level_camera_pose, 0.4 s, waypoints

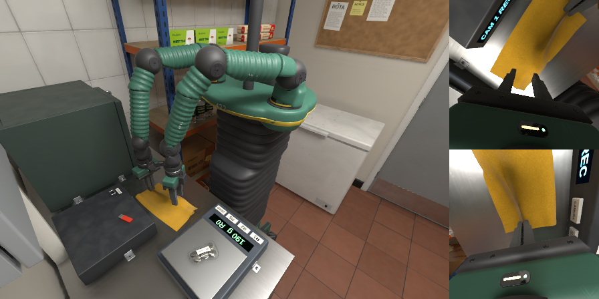R -329 726 693, 0 100 0, -61 0 -79, 2. L -177 670 585, 0 100 -1, 22 1 98, 42. Base. Camera 742, 2 58 82, 100 -4 0
R418682423500600500439500421002 L456668396500600499522501598042 B500500500

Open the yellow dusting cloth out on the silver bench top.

R397653408499600499432499426001
